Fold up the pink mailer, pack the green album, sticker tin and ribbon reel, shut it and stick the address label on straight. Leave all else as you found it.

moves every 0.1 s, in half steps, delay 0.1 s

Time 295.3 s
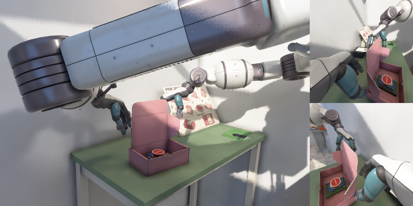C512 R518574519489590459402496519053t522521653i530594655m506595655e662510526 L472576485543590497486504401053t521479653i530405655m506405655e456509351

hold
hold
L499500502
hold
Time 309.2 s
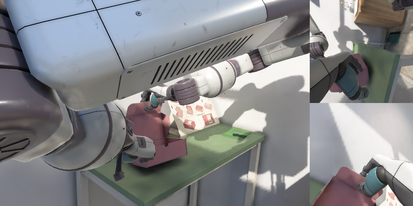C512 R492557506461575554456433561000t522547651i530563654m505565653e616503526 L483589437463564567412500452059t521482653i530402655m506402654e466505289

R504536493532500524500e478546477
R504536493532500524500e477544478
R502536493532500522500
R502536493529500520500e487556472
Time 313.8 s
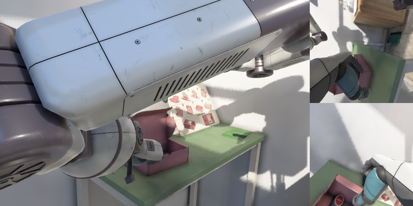C512 R504539490492599511441486580084t521505653i530610655m506610654e620508525 L491595442464564567412500453059t521482653i530402655m506402654e467514293

R474502531468500476500e476490497 L576540544
R474508533468500476500e474492496 L570536550
R475508535468500476500 L565530555
R475504535468500476500 L560522561
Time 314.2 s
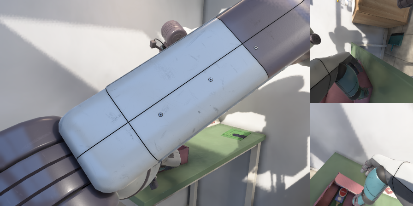C512 R500540495509599489441514580084t521505653i530610655m506610654e615506525 L507603451464564567412500453059t521482653i530402655m506402654e476534299

R475508535468500476500 L560522559
R481506527478502482500 L545516545
L523506522
R498498501500500500500
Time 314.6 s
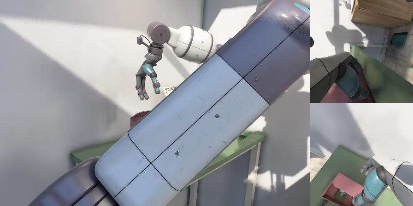C512 R496541501524592468446540574084t521505653i530610655m506610654e608505523 L518608463464564567412500453059t521482653i530402655m506402654e483549309

hold
hold
R500502500500500500500
hold
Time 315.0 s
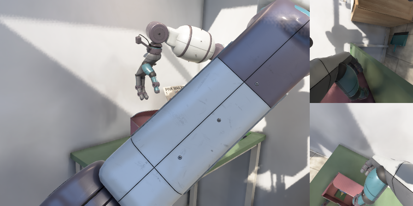C512 R496540501524591468446540574084t521505653i530610655m506610654e607505523 L519607463464564567412500453059t521482653i530402655m506402654e484549310

R501502502 L500502500
L500502500
hold
hold
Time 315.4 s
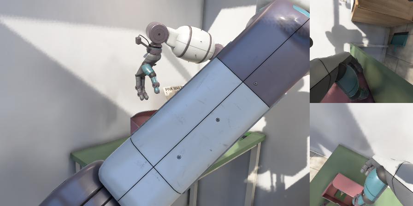C512 R496541501525591468446541574084t521505653i530610655m506610654e607505523 L519608463464564567412500453059t521482653i530402655m506402654e484549310

hold
R505530484490500495500 L497500505
R512560471484498488500 L493498511e502506508
R513578473484498490500 L490498516500498500500e503508510
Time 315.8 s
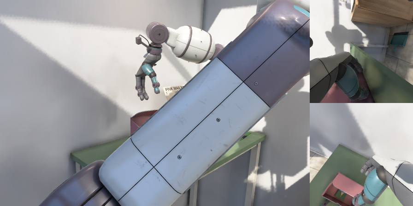C512 R496542500525591466446542573084t521505653i530610655m506610654e607506522 L519608463464564568412500453059t521482653i530402655m506402654e484549310

R507570488493498496500 L490498516e501506510
R503564495498500499500
R506564494 L499500502
R515540481497500497500
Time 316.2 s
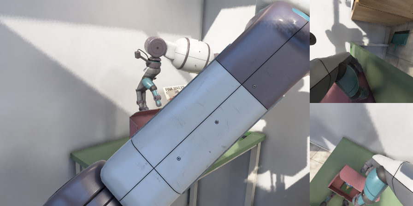C512 R498557496530586460448550569084t521505653i530610655m506610654e608513520 L517607466463564567412500452059t522482653i530402655m506402654e484551312

R527514465492500494500e513510500
R533504457e515506502
R533510458
R532520461502500501500
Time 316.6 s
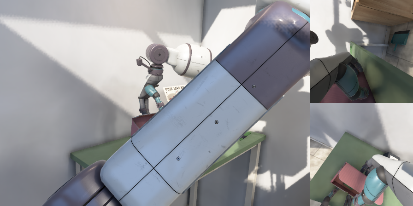C512 R503562490532584457449554567084t521505653i530611655m506610654e611517520 L517607466463564567412500452059t522482653i530402655m506402654e484550312

R530526462506500505500
R531534459516500512500
R533538457522500518500
R528536462522500518500
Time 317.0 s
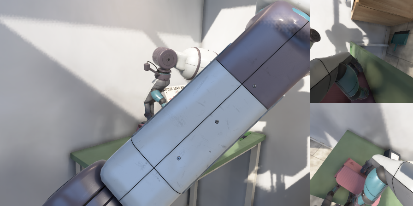C512 R508566483529588462447548570085t521505653i530610655m506610654e617520519 L517608466463564567412500452059t522482653i530402655m506402654e484550312

R522528475519500515500
R515526481517500514500
R513526481516500512500
R509518487511500507500
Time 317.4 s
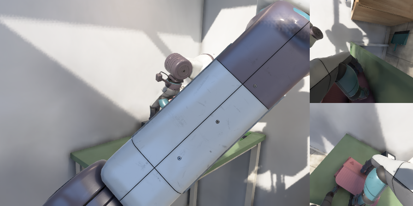C512 R512573478518595476442530576085t521505653i530610655m506611654e623525519 L517607466463564567412500452059t522482653i530402655m506402654e484550312

L497500497
L489496472498500499500
L476492442494498495500
L449488428487496491500
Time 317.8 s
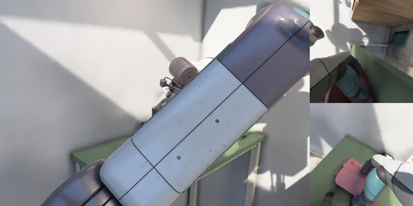C512 R513575476514597481442524578084t521505653i530610655m506610654e624526518 L517607464463565567412500452059t522482653i530402655m506402654e483549310

L424486429481496485500
L405484435475496480500
L399488437473494479500e443396478
Rm500499501e501494504 L397488450470494478500e459420489
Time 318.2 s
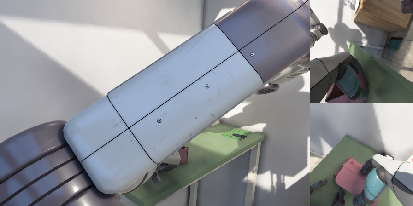C512 R513575476514597481442524578085t521505653i530610655m506611654e624526518 L503605449467575558414502449059t522482653i530402655m506402654e473531302

L397488471468494476500
L398484516468494476500
L407490558468494476500
R501504502 L416492588470494478500
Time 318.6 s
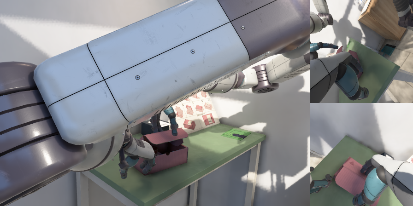C512 R513574476514597481442524578085t521505653i530610655m506611655e624525519 L483603443478589539417504445059t522482653i530402655m506402654e466519303

L420490602471492482500e477514637
Rm500499500 L425490602471492482500e480508648
Rm500499499 L426490602471494482500e489502656
L436492605471494480500e500500665
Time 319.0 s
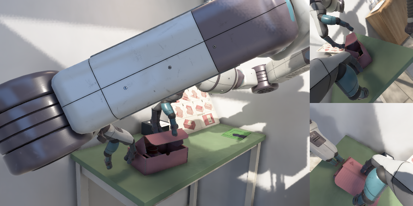C512 R513575476514597481442524578084t521505653i530610655m506610655e624525519 L467602460490598520420504440059t522482653i530402655m506402654e462523329

L454494608471492480500e511496674
L500502604469492480500e523496664
L544508597469492480500e533498651
L575510588471494482500e540502632
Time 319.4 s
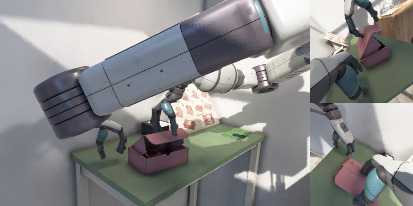C512 R513575476515597481442524578084t521505653i530610655m506609654e624525519 L459601480506600500424504435059t522482653i530402655m506402654e464523363

Rm500501501 L585510579474494483500e544504618
L586512568478494488500e544504597
L583512558483496491500e542506575
L577508546492498494500e531508547
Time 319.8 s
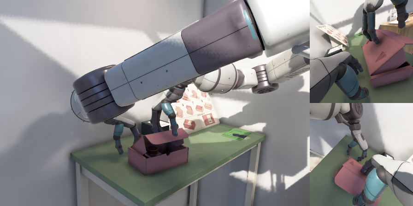C512 R513575476514597481442524578084t521505653i530610655m506610655e624525519 L476603496519596481427501432059t522482653i530402655m506402654e473524388

L568508532
L541504517
L516502504500500500500
Rm500499500
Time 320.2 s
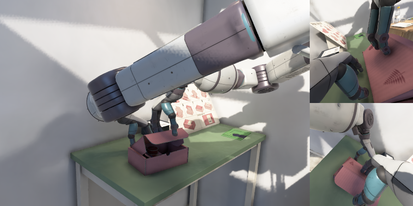C512 R513575476514597481442524578085t521505653i530610655m506611655e624525519 L490604503521595478427500431059t522482653i530402655m506402654e478525395

hold
hold
R501502498501504502500t500503500i500498500m500497500 L505500496500502500500
R503504495502508501500t500507500i500494500m500493500 L512500490500504500500
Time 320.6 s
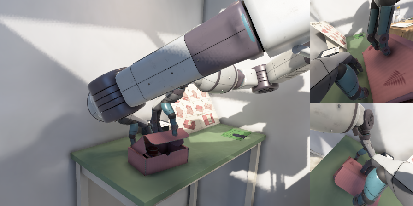C512 R513575476514597481442524578084t521505653i530610655m506611655e624525519 L490604502522595477427500431059t522482653i530402655m506402654e478525395

R501506498502506501500t500510500i500491500m500490500 L514500485500506500500
R497506503503502503500t500511500i500490500m500489500 L514500485500506500500
R494508508503500503500t500510500i500489500m500489500
R494508508505500503500t500509500i500489500m500488500
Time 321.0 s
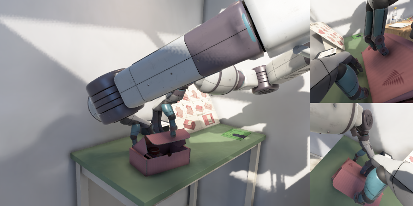C512 R513575476512598482444521580066t521515653i530601655m506602655e624526518 L492604500521595477425500434059t522482653i530402655m506402654e477526392

R496508507t500509500i500489500m500488500
R496506507505500503500t500509500i500494500m500495500 L500498500
R495510506511500509500t500496500i500495500m500494500
R497512503519500515500t501504499i500496499m500498499
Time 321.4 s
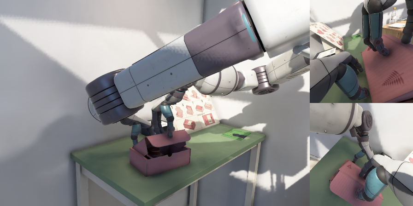C512 R512577478511598485444518581044t521524654i530588655m506589655e624526518 L493604500521595477425500434059t522482653i530402655m506402654e477526392

R501514502524500518500
R502512499527502519500t501508499i500496499m500498499
R501512498529502520500e507512496
R501512496532500522500e505512494
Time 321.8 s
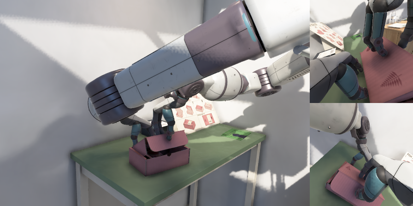C512 R512579479500600500443500582040t521525653i530584654m506587654e626529517 L492604500521595477425500434060t520482653i530402655m506402654e477526392

R500510500532500522500e505514494
R500512500530500522500e503518491
R498512501527500521500 L502502499
R500512500527500519500 Lt503500500
